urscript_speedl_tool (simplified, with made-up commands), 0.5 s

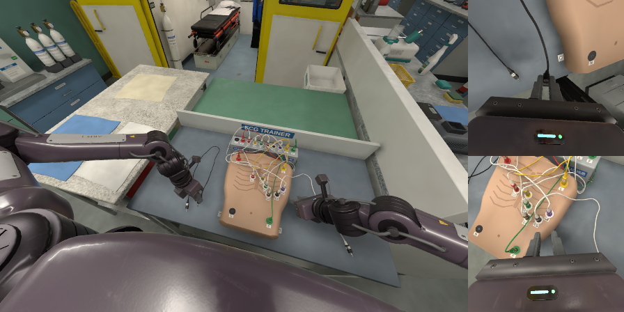R 230 557 214, -19 83 52, 96 4 29, 22. L -146 605 236, 25 95 -17, 79 -30 -53, 12. Base. Camera 718, 0 80 60, 100 0 0

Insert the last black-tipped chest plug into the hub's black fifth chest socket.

right: speedl(in_tool([-0.114, 0.114, -0.056, -0.03, -0.69, 0.13]), a=5)
right: rq_move(196)
left: speedl(in_tool([0.018, 0.077, -0.036, -0.11, 0.44, 0.57]), a=5)
left: rq_move(255)
set_base([0.000, 0.000, 0.000])
